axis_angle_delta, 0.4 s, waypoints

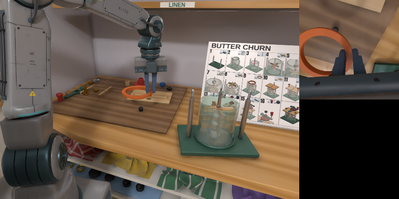R 425 -206 113, 0 -1 -100, 29 -96 1, 13. Base. Camera -259 -333 390, 89 17 -42, 19 -98 0

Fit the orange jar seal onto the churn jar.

position: -4.1 -12.4 9.7; rotation: 0.04 0.03 1.00 12.2; gripper: 0.0
base: 0.0 0.0 0.0
